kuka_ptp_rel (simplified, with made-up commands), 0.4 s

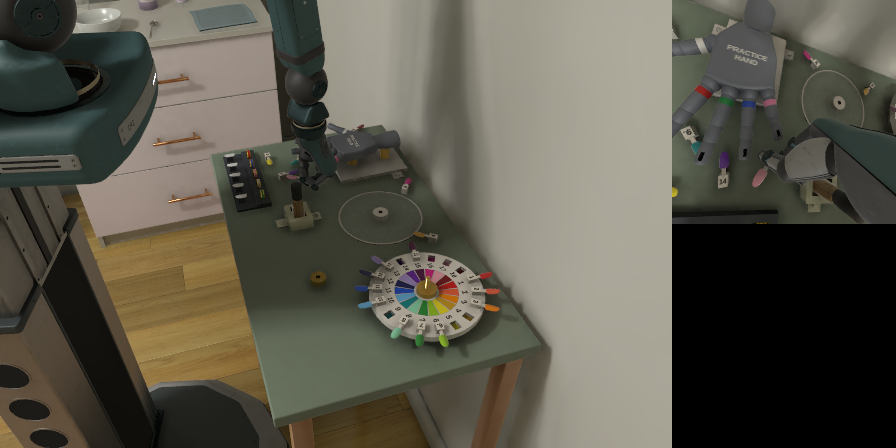R joints -40 65 107 7 59, 345 290 836, -57 20 -80, 76 -26 -60, 0, tips 46 48 118, 21 48 122, 5 34 82. Torso joints 824. Base. Camera 393 -664 1517, 2 77 -64, 100 -4 -2

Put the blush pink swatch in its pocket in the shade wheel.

PTP_REL {A1 9.95, A2 -7.03, A3 4.44, A4 2.89, A5 15.51}
